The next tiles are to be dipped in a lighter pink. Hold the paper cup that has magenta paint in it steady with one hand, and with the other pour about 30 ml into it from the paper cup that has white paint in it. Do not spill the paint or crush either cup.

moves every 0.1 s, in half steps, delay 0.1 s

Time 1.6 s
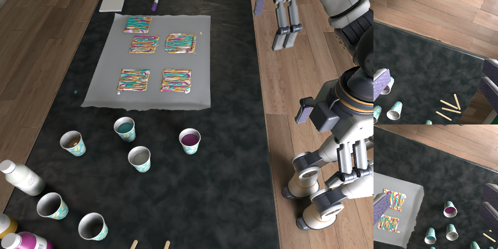C556 R547601378500600500525500403120e573576432 L559612305500600500525500403120e606578263

hold
R498504500498504498500 L496502501502496500500
R494510499495508495500 L487506504506492499500
R487520496489516492500 L470512509514484501500
R479530492486526489500 L455516514522474500500
R475540491481534484500 L442522518529466499500
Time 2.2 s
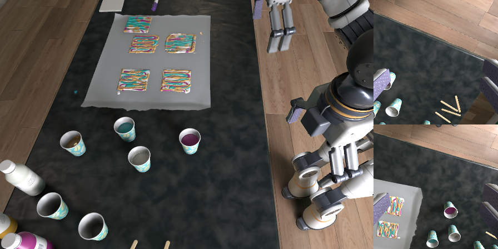C556 R545605377505600493513492401120e572578433 L553614307499600509537509407120e604581263

R471546491477540482500 L433526522533460500500
R467550490473542479500 L427528523534456502500
R466550488473544479500 L425526523536454503500e475538489
R466550488473544479500 L423528523538454501500
R465552490473546479500 L421528522538454501500
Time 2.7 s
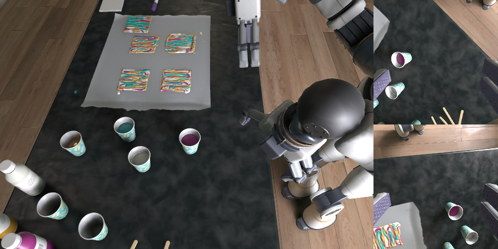C556 R536618374516593467472472408120e568588441 L534621313491592538568534435120e597589263

R467552492473546479500e494552542 L421528522538454503500
R467552492473544479500 L423528523538454503500
R465552490473544479500 L421528520538454503500
R465552490473544479500 L421528520538454501500
R467550492473546481500 L423528521538454501500
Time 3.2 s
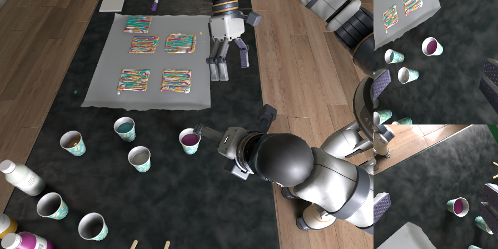C556 R527632371514579440433463436120e568600451 L514629319471575559586548481120e592598261

R467552494473546481500 L423530521538452503500e487540492
R467552492473544479500 L423530519538452503500e485542495
R465552490471544479500 L423530519538454503500
R467552492473546479500 L423532519538454501500
R467554492473546479500 L425534519538452501500
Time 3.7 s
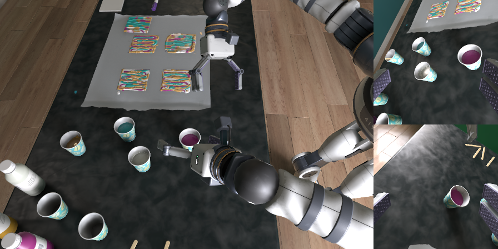C556 R519644369500562421409467474120e570609457 L495636324447556564584546529120e589606261

R469552492473546481500 L425534519536452503500
R469554490473546481500 L425536519536454503500
R471552491473544479500 L430538518536454501500
R474550489475542481500 L436542517536456501500
R478546488479538484500 L445538514530460501500
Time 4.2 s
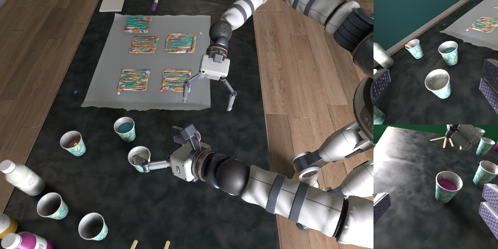C556 R510659367474543414403487523120e573619462 L475647329421535550560526575120e581613273

R484542489481534484500 L455536512526466503500
R489530492486524489500 L468528506520474504500
R495520493491516494500 L481522505514482501500
R497510495494510497500 L491512503506490499500
L498506502502496500500
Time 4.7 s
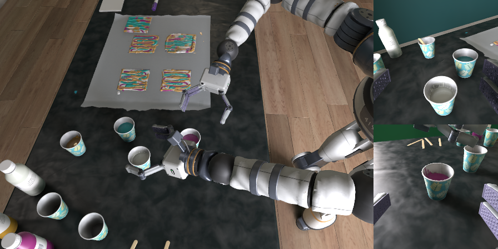C556 R507667365460536416410500543120e572624462 L467654331412528539543513589120e577615285

hold
hold
R500502498 L500502500500500500487
R496508491 L496512501
R489514482500500500488 L489526502500500500468
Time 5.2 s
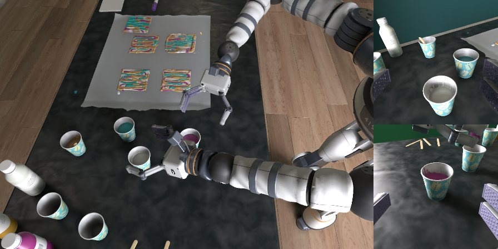C556 R507668364460536416410500543120e571625461 L467655331412527538543513589119e577616285

R483524470 L487540506
R478530464500500500466 L487550506500500500482
R477530459 L487556506
R477528457500500500460 L487556506500500500487
R479522460500500500478 L489550506
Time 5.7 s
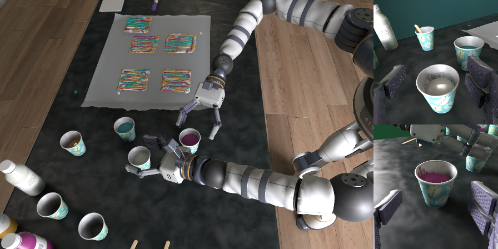C556 R502674356460536416410500543082e565629455 L464666333412528539543513589084e576629288

R481516462 L489546502500498502496
R485508471 L494536501
R491504482 L496528499
R496500491 L498512500
hold
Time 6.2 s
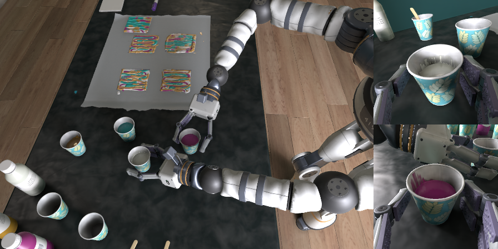C556 R498677348461536415409500542073e559632447 L462676333412527538543514589073e577645297

hold
L500500500500500498500
hold
hold
R500500500500500500475 L500498500500500500476
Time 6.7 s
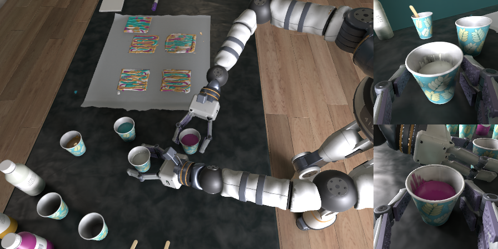C556 R498677348460536416410500543073e559632447 L462676333412528538543513590073e577645297

hold
hold
hold
hold
R500500500
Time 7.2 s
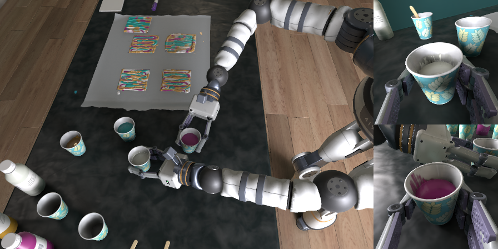C556 R498677348460536416410500543050e559632447 L462676333412528538543513590051e577645297

R500500500500500500497 L500498500
L500488502
L502476502502500502500
L508468501
L514466499500502500500
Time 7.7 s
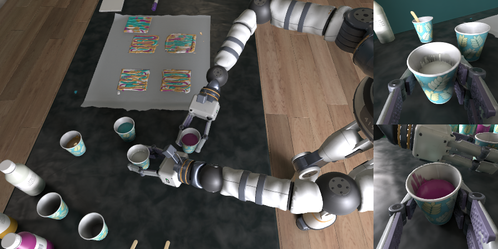C556 R498677348460536416410500543049e559632447 L462673334411527538542513590050e577643295

L520468491
L538462491500506498500
L557454490498510498500
L569456490492516497500
L570466494483518493500
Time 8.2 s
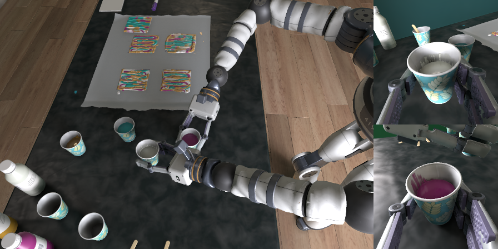C556 R498677348460536416409500543049e559633447 L474662331414529543548514586050e578617279

L564478497477518490500
L555482498474516489500
L549488501470514488500
L547490500470514488500
L546492502470512488500
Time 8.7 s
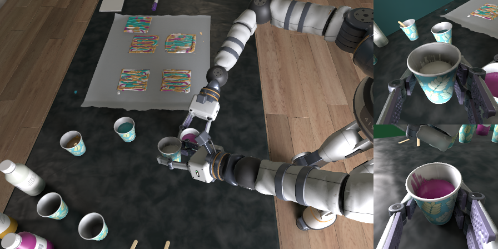C556 R498677348460536416410500543049e559633447 L489658329423547544560528575050e585597277

L544494504470510488500
L543498508469508490500
L541502511471508493500
L534504516475506493500
L525508519479504494500
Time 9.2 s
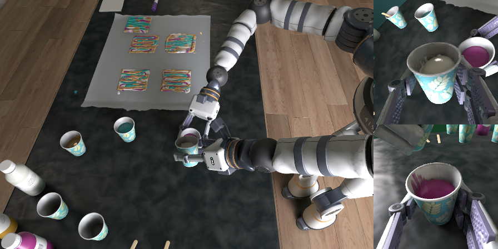C556 R498677348460536416410500543049e559633447 L499657330429561536567540563050e589584286

L515508517485502495500
L507506516491502496500
hold
L499502504
hold
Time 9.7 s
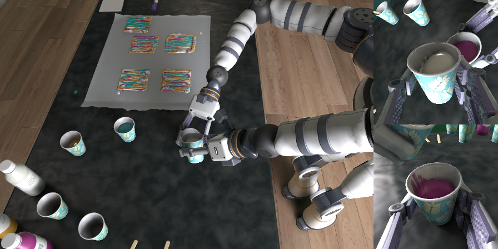C556 R498677348460536416410500543049e559632447 L501659333432567531569543558050e591580296

hold
hold
hold
hold
hold
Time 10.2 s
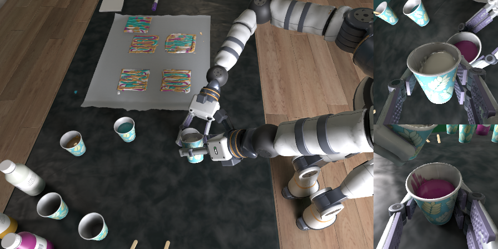C556 R498677348460536416410500543049e559632447 L501659333432567531569543558050e591580295

hold
hold
L499498506492500499500
L498498512482500497500
L497496516477500494500
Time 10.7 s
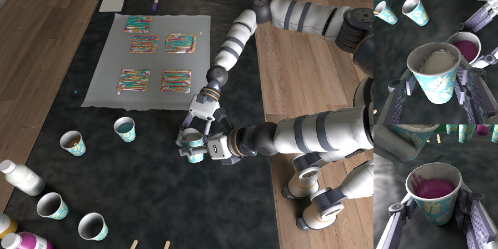C556 R498677348460536416410500543049e559632447 L501659334433568528569545556050e591580297

L497498516473500493500
L496498513473500493500
L498500510473500493500
L499498506475500493500e504508545
L499498504474500495500e501510537
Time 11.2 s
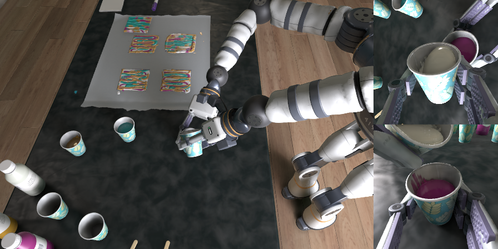C556 R498677348460536416410500543049e559632447 L500659337438578509573553543050e592581315

L499500504474500495500e496514524
L501500504477500494500e492516513
L500496502479500494500e489516504
L500496502479500494500e487516502
L500498502483500495500e488516500
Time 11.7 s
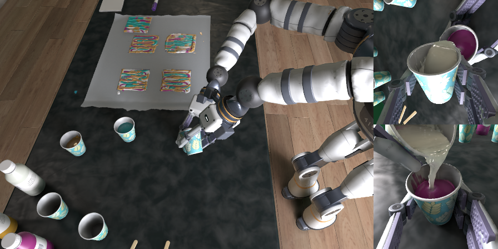C556 R498677348460536416410500543049e559632447 L500658338442581494576557533050e591584318

L500498502484500497500e488516500
L500498502486500497500
L500496502490500498500e492510499
L500498502492500499500e492510497
L498498500e492508499
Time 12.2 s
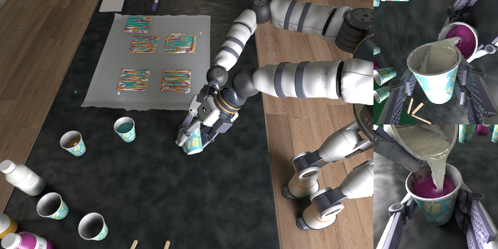C556 R498677348460536416410500543049e559632447 L500657338444581483577558525050e588587318

L500500502498500500500
hold
hold
hold
L500502498506500501500
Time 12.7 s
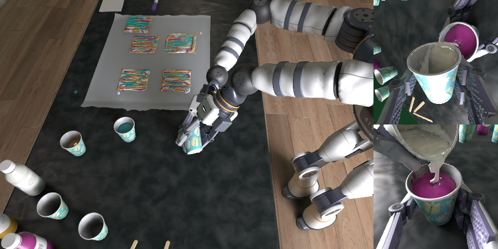C556 R498677348460536416410500543049e559633447 L500657339444581482577558525050e588588318

L501504496514500503500e499490473
L501504496521500506500e498486457
L501504496527500507500
L503504496529500507500
L503502496529500507500
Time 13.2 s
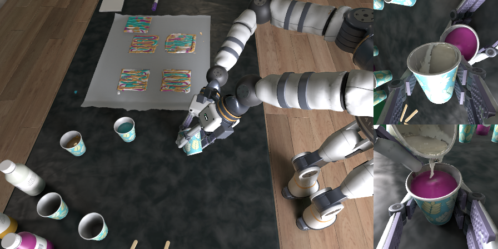C556 R498677348460536416410500543049e559633447 L500659338440580498574556536050e588585309

L501500496529500507500
L501500496529500507500
L501502494529500507500
L504500491527500507500
L504498489521500506500
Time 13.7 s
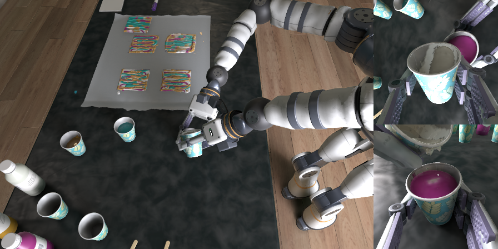C556 R498677348460536416410500543049e559633447 L500659336435574518571550550050e590581303

L504500491516500503500
hold
hold
L500500500500500500500
hold
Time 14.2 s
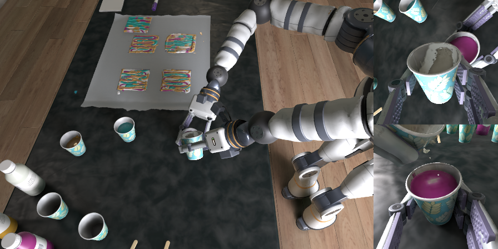C556 R498677348460536416410500543049e559632447 L501659335434571523570547554050e591580300

hold
hold
hold
hold
hold
